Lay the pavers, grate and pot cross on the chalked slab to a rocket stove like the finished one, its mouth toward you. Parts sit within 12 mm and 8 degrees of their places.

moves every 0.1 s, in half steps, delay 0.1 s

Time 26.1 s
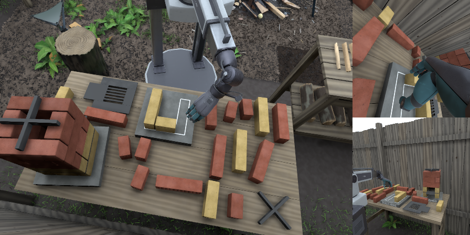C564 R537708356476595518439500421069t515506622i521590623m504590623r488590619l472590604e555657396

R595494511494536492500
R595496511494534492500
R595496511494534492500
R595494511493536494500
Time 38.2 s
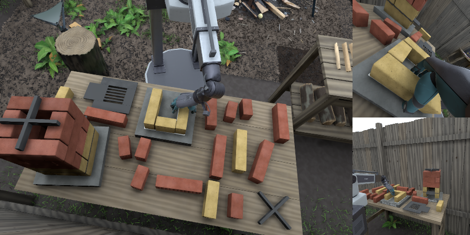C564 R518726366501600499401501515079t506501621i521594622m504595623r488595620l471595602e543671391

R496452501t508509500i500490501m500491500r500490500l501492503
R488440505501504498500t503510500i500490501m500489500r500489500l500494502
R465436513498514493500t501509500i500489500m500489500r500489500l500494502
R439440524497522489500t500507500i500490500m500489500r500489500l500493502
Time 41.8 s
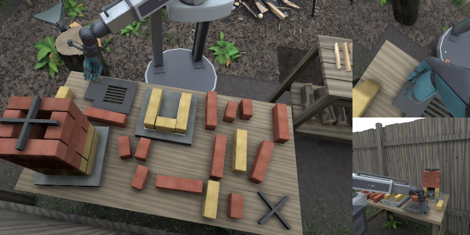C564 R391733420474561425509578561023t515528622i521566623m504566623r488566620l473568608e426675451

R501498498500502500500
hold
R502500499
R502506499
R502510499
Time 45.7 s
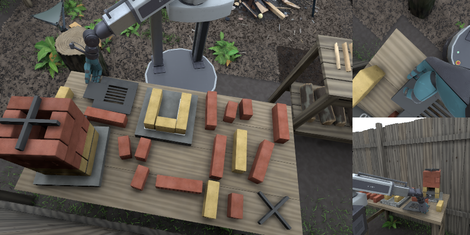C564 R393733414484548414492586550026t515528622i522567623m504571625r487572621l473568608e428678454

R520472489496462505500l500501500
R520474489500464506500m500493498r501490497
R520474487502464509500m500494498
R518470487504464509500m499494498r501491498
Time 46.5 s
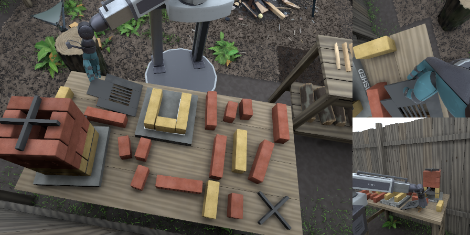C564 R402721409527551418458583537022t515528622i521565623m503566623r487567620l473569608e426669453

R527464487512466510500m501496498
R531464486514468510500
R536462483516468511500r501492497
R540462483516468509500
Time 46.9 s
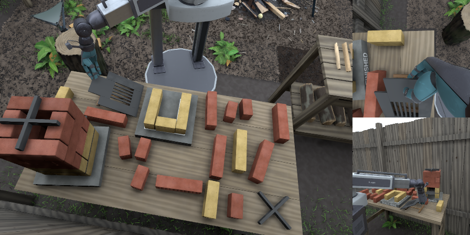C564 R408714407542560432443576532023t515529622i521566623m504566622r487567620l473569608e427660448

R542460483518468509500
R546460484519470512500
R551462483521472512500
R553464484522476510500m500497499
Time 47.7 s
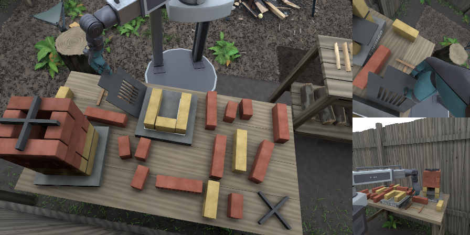C564 R428700402549582472420556522022t515529622i521566623m504565622r488566619l473569608e445643431

R548474485508490509500
R544480486505492510500r500494499
R539486488505494510500r500495499
R526492491503496505500m500499500
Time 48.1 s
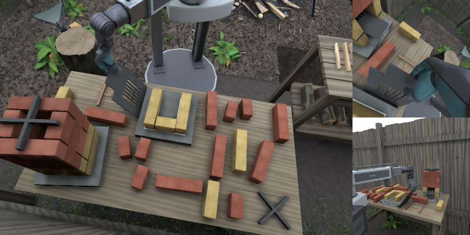C564 R438694400545587482414548519022t515529622i521566623m504565622r488564619l473569608e457638426

Rr500497499
Rm499500500
R503500497r500497500
Rt500502500i500502501m500499500r500498500l500499500
R510498488502500501500t500504500i500498501m501499500r499500500l500496500
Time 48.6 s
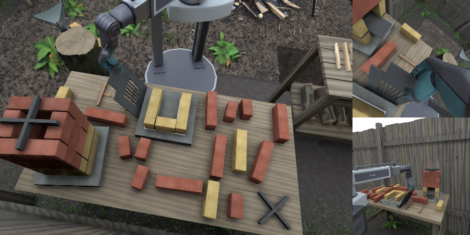C564 R441693399543589484413546517022t515529622i521566623m503566623r488565619l473569608e460637426

R517494478501496502500t500502500i500497500r500499500
R528490468503494503500t500508497i500496499m500497499l500495500
R537488465507496504500t501513495i500493498m500494498r500497499
R544492463509496507500t501514495i500492498r500497499l500498500
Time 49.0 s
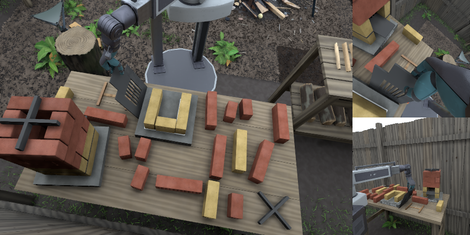C564 R444691396542590487411544515019t515533622i521566623m504566623r488566620l472565608e463636422

R545498465507496506500t501510496i500493498r500497499l500498500
R542506468505498504500t501506498i500494499m500497499r500499500
R537514471505500504500t501504499m500496499l501498500
R532522474t501503499l501498500
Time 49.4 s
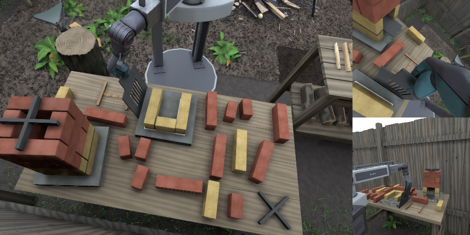C564 R453691389539592493409539515004t516544618i521562622m504563622r487563619l472562608e472635414

R524526480t501503499l500498500
R517528486499500502500t501501500i500497500m500498500l500498500
R511528491t500499501i499500500m500500501
R507524496t500497501i500501500
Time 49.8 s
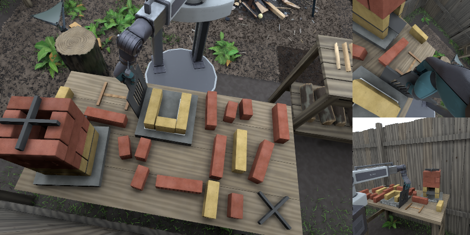C564 R458695385537593494408537516004t516542619i521561622m504561622r487563619l472560608e477640410

R505516497t500496501i500501500m500501500r500501500
R502510499i500499500m500498500l500499500
Rt499493502i500501500m501500500r500499500l500505500
hold
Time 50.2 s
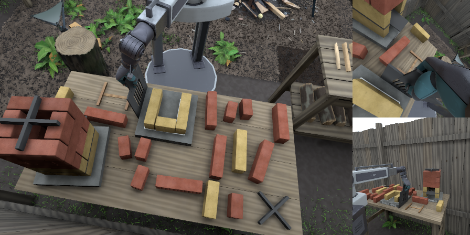C564 R459699385537593494408537516009t516538620i521562623m504562623r487564619l473559608e478643409

Rl500505500
Rm500500499
hold
Rt500504500r500498500l500494500
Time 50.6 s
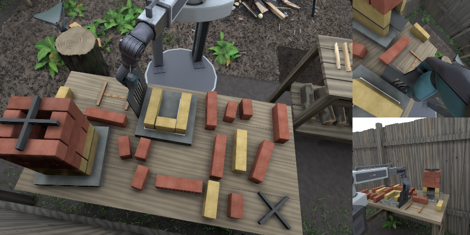C564 R459699385537593494408537516016t515533622i521563623m505564623r487563619l472565608e478643409

Rt500505500r500496500l500494500
Rt500505500m499500500r500501500l500494500
Rt500504500l500494499
Rt500504500l500496499
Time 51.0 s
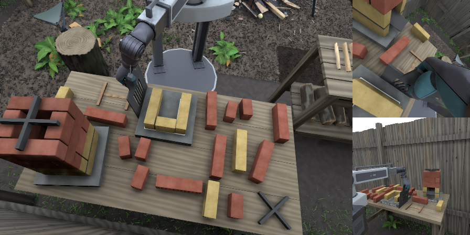C564 R459699385537593494408537516011t515538622i521563623m504564623r487563619l472559608e478643409

Rt500504500l501499500
Rt500503499i500497500m500499500l501503500
Rt502514493i500490498m501496499r500499500l501502500
Rt504525486i499483495m501491497r500497499l500499500
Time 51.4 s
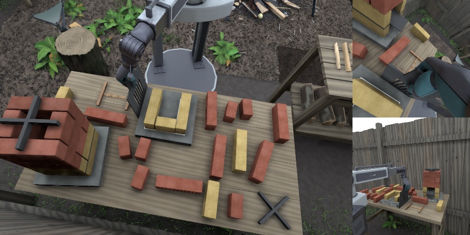C564 R459699385537593494408537515006t515542621i521562623m504563623r487564619l472559608e478643409

R501500498t504527483i499481494m501490496r501496499l500498500
R499500498t504526484
R494502498499498496500i500481494
R484506499499498489500
R470510502497500482500
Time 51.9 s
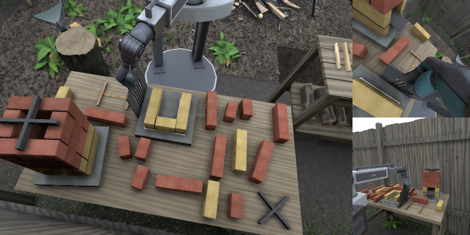C564 R458700385538592494409538515001t515545620i521561622m504561622r488561619l472558608e477643410

R460514503496500476500
R449520504494500469500
R444526505493500465500
R444530505494500463500
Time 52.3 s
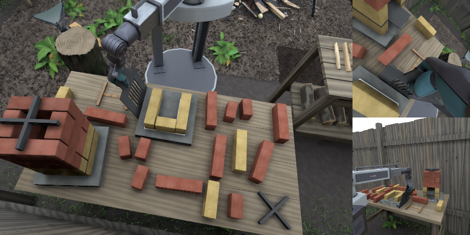C564 R450702386553584492417554513001t516545620i522560622m505561622r488561619l473558608e461645411

R446534505494500463500
R451536505494500463500t504525485l501499500
R455538504494500463500
R455540504494500463500
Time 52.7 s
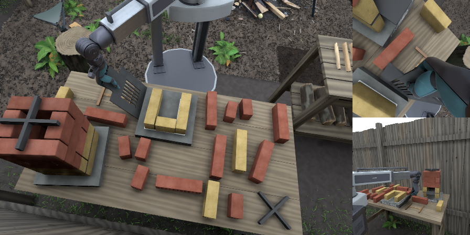C564 R438708388574566488435575510001t516545620i522560622m505561622r488561619l473558608e437653413

R462540503495500465500
R468538503494500469500
R472534502494500471500
R477530502496500472500
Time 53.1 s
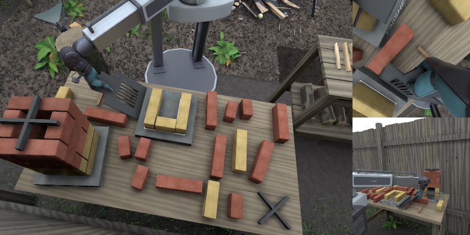C564 R429717389589544486456590507001t516545620i522561622m505561622r488561619l473559608e416666414

R484512504495500476500
R491486508494500477500
R497464518491500481500
R496454530489500482500t502522487i497477492m500488495r500496499l501499500
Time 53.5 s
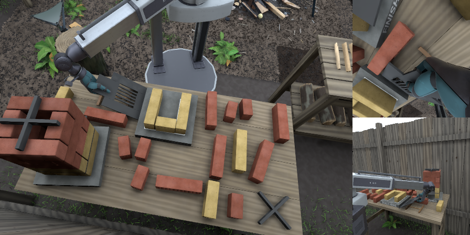C564 R425720390595526485474597503002t517546620i523563623m505563623r488563619l473558608e405675416

R497450541490502485500t502520489i497474492m500485494l502497499
R495450546490508483500
R492452548492514483500
R488450549495518482500t503519489m500484494r500493498l501498500
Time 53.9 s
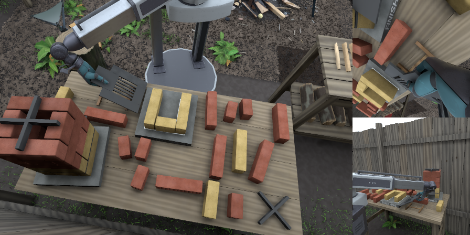C564 R424710398597516480483598495003t516548619i522565623m504566624r488565620l474560608e402671427

R485450546495524482500
R484450541495530480500
R485454537495534480500m501484493r501492498l500495499
R488458536493536481500
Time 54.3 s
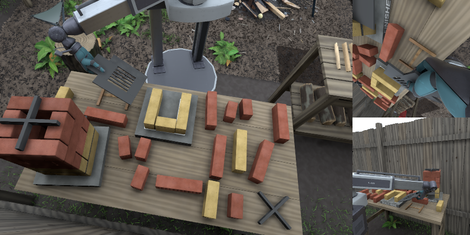C564 R420700408592507462490599493003t516548619i523565623m503566624r487565620l474561608e401666444

R491458531494532484500
R495464524496526486500t503518489i497474491l501498500
R500476515495518488500
R500486506
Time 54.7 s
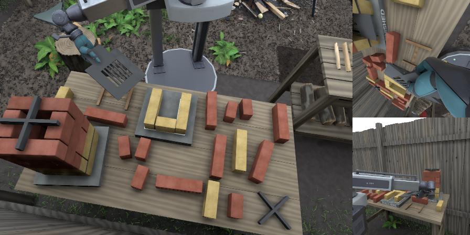C564 R417692414580499441494599491003t516548619i521565623m503565623r488564620l474560608e404662459

Rt504517491m502483493r501492497l500497500
hold
Rt503516492l499498500
hold
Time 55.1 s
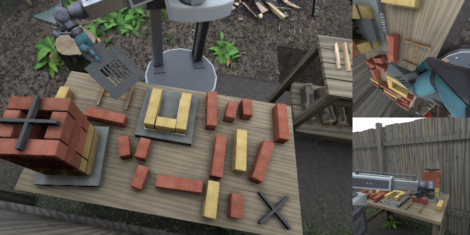C564 R417691415578498438495599491003t516548619i517567623m504566624r488564620l473559608e405661461

hold
R507494498
hold
hold
Rt502515492i503471491m500482492r500493498
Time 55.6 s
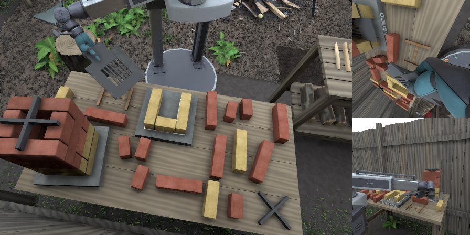C564 R418691415578498438495599491003t516548619i517567623m504566624r488564619l473559608e405661461

hold
R502492499498502493500
R502494499496506493500
R501496496496508493500
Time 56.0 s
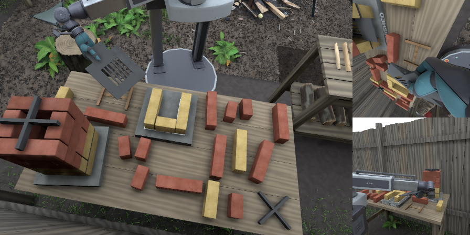C564 R418691415578498438495599491003t515548619i515566623m502566623r487564619l472559608e406661461

R501498496496514491500t503514493l499499500
R499500496497520489500
R499502496495526488500
R498504493495532490500
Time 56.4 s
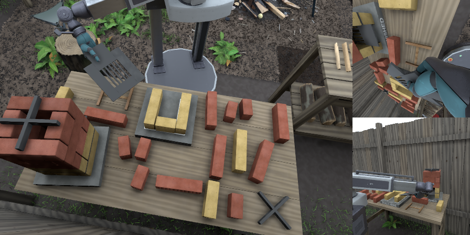C564 R417692414571496430496599490003t515548619i516566623m502566623r487564619l472559608e409663464

R498504493495534490500
R498502493495534490500t502514493l499500500
R498502493493534490500t505523485i504476493m502487495r501495499l501500500
R498504491493534490500
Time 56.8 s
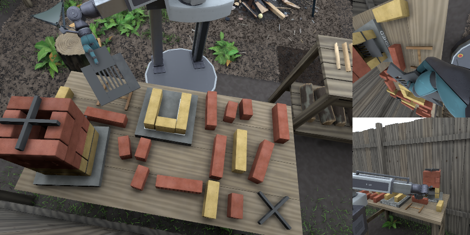C564 R415694413552493415496599490003t515548619i516566623m502566623r487564619l472559608e417665469

R498504491493534490500
R498504491492534491500t504520487i502473492m501484494r501492498l500497500
R500504492490534493500t503520487i502472493m501482494r501492498
R501502490490534493500
